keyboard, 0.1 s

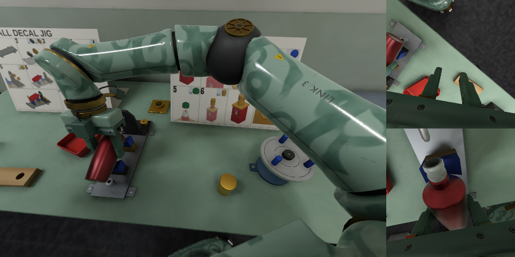R -225 320 183, -2 95 -31, 100 -1 -8, 54. L -383 223 73, 0 100 -1, -92 0 -38, 34. Base. Camera 1209, 0 77 64, 100 0 0

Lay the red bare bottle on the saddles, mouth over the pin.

R> f1 w2 x10
